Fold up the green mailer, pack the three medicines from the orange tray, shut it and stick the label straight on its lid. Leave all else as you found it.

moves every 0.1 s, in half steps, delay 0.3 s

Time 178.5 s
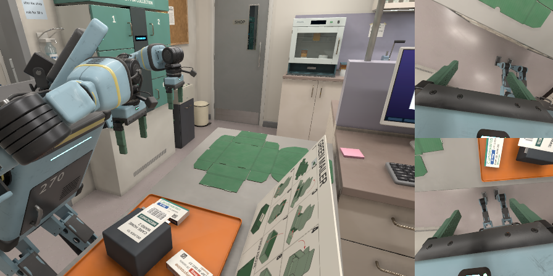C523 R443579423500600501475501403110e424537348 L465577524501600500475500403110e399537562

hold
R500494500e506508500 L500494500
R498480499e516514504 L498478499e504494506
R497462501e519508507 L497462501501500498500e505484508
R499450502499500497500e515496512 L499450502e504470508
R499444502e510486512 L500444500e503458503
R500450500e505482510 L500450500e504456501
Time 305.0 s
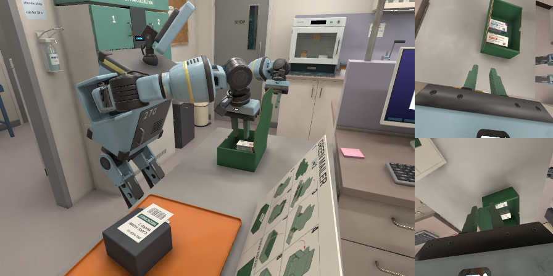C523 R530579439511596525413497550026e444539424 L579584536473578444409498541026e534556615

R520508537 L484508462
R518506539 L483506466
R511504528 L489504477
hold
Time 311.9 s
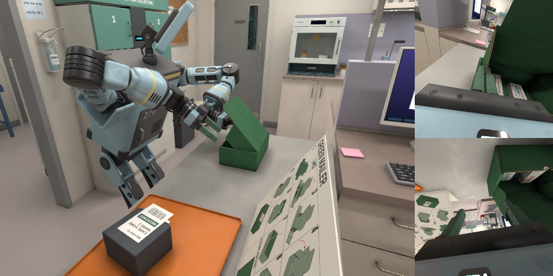C523 R510587460576563487513504599087e418522420 L546600518592514464464495407002e533553593

R532460501494466515500e508490507
R532458501496466516500e520508499
R532462501496466516500e529524492
R533458502496464516500e538534489
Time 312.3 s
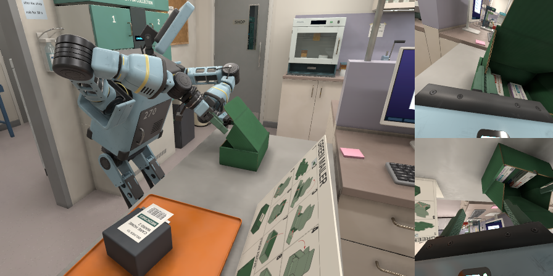C523 R516579459570572504486508599087e412516422 L546600518592514464464495407002e533554593

R538452506495458519500e561536497
R544444508493450525500e584522516
R551450530493444525500
R558462562493444523500
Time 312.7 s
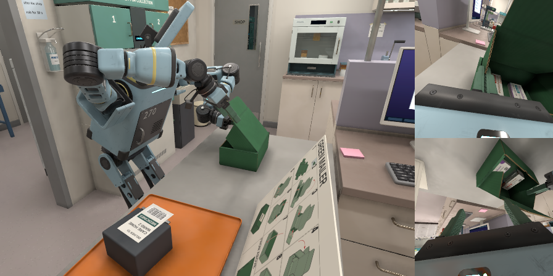C523 R523570459557580519461507592087e417520421 L546600518592514464464495407002e533553593

R554486589494452521500
R548502601494464515500
R543512602496472511500
R541514603496474511500e582506590
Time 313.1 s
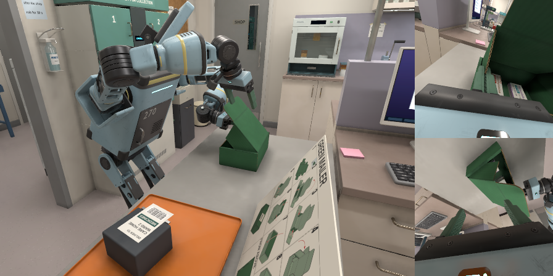C523 R534560469531589533427500569087e439522429 L546600518592514464464495407002e533553593

R543516603496474511500e584510606
R543514603496474511500
R532512576497480509500
R515504535
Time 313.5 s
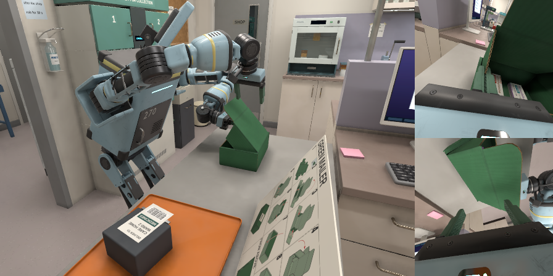C523 R543563491514592535414494551087e459523447 L546600518592514464464495407002e533553593

hold
R500500496501500498500
hold
hold
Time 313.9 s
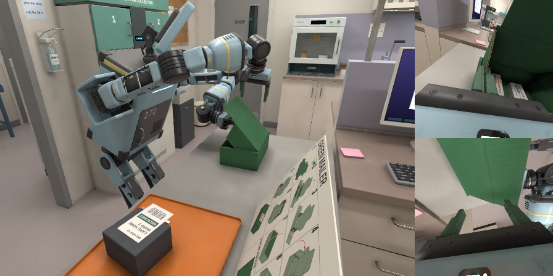C523 R548565504504594535409489541087e471527466 L546600518592514464464495407002e533554593

R497506503
R490516509500498500500
R484522513
R482522513
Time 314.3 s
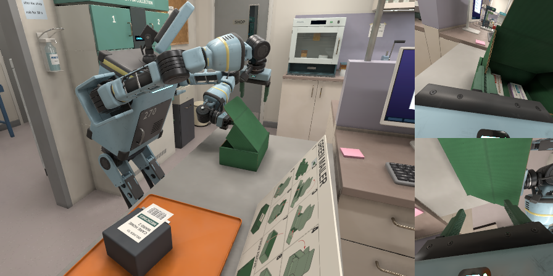C523 R548565504505594535409490540087e471527466 L546600518592514464464495407002e533554593

R482520508
R483520506
R485524505
R487530506
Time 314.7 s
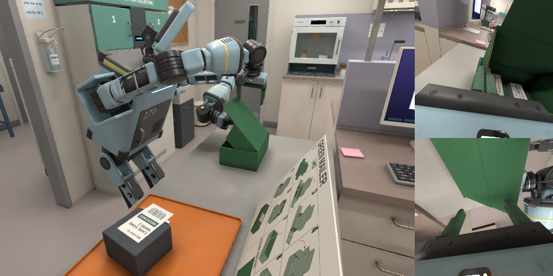C523 R544569506505594535409490539087e470527462 L546600518592514464464495407002e533554593

R490534505
R495540502
R500544500499500502500
R505544498500500504500
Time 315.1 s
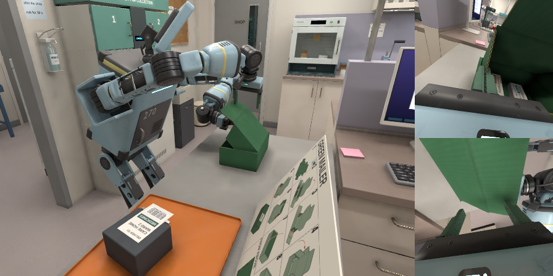C523 R541573508504593535409489540088e468528457 L546601518592514464464496407002e533554593

R508542495504500508500
R513540494505500510500
R515536493503500510500
R517532494503500510500
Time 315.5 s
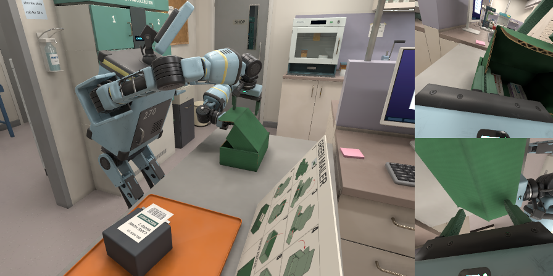C523 R540581508501593537409485539088e469531456 L546600518592514464464496407002e533554593

R517528494505500510500
R517524494506502513500
R513516494505502510500
hold
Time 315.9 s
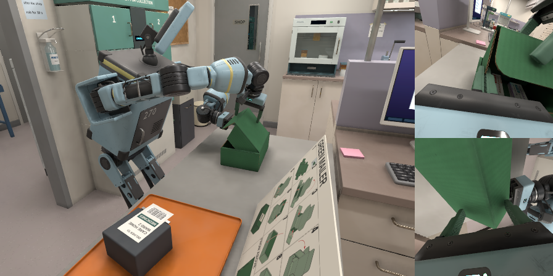C523 R543588507492591540411475538088e473538460 L547600518592514464465496407002e533554593

R504504500
hold
hold
L496500500498502499524
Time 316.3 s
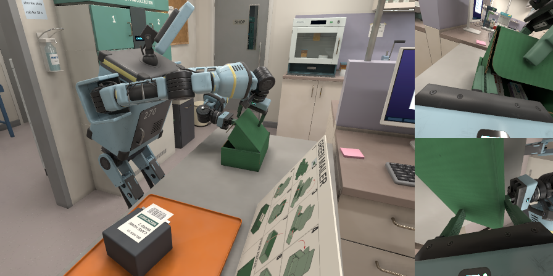C523 R544590506486589543413469538088e476543465 L547600518592515465465496406002e533553593

hold
hold
hold
hold
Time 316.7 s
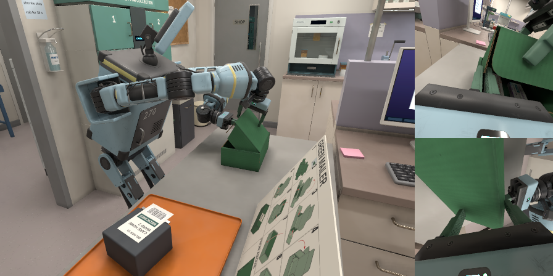C523 R545590506487589543413469538088e476543465 L546600518592514464464496407015e533554593

L483502506
L454500519e498506489
L449498539500502506500e502496511
L470498557499506515500e504488553
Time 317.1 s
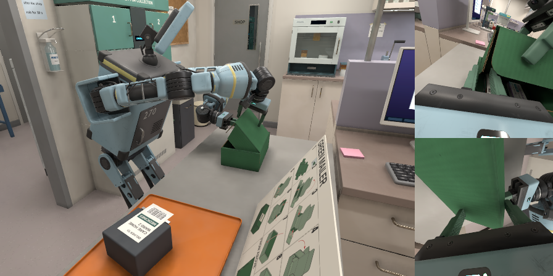C523 R545590506487589543413469538088e476543465 L546600518592514464464495407026e533554593

L504500570495512524500e505472613
L531498578494516534500e490454663
L547500556495518541500e474460672
L559500513493522547500e464484647
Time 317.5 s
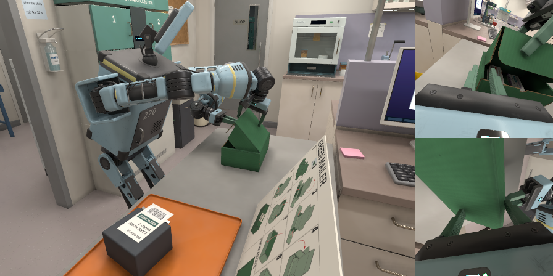C523 R545590506487589543413469538088e476543465 L538600528590520460461492408026e533553597

L566500482493522548500e468504608
L567500469493522547500e478506564
L564498466494522545500
L562498465492522544500
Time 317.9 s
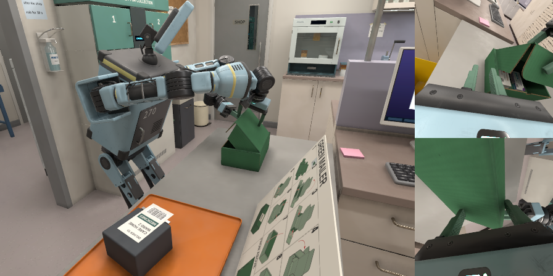C523 R545590506487589543413469538088e476543465 L548600536573544448454475415026e529546630

L551492472493518536500
L533496480495512524500
L523498485497510518500e499466478
L524500488498508516500e500464472
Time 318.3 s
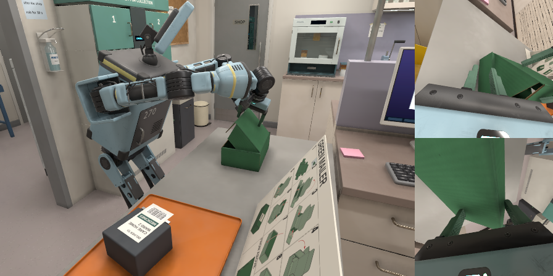C523 R545590506487589543413469538088e476543465 L562600529547561436453456424026e526544638

L526498488498506516500e502474471
L526498486498506516500e504488478
L526498486496508516500e510516485
L529498485497510520500e517546489
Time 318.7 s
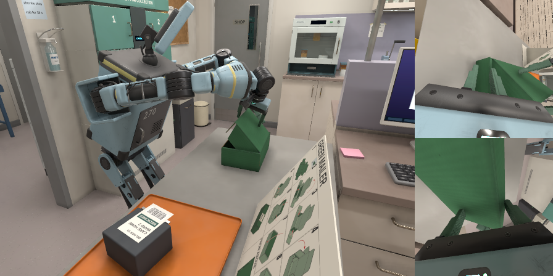C523 R545590506487589543413469538088e476543465 L567599526534565432454448428026e526537633

Re502502501 L536498477496514528500e523568479
L543496471494516534500
L542498467493518536500
L527512450493518536500
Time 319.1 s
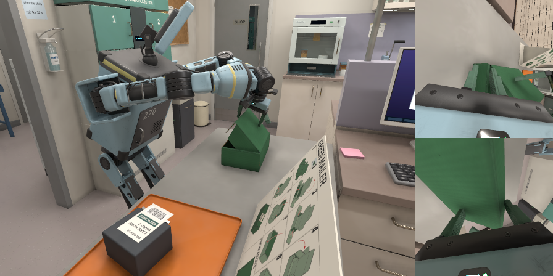C523 R545590506487589543413469538088e476543465 L574598523521567429458440431026e528540630

L508526428494518534500
L487538420494514528500
L471544423496508518500
L465546429498504512500
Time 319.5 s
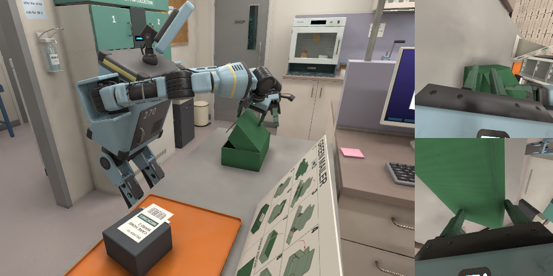C523 R545590506487589543413469538088e476543465 L580601512490565425469426440026e534558610

L464544431498504510500
L476532450499504508500
L489516477
hold
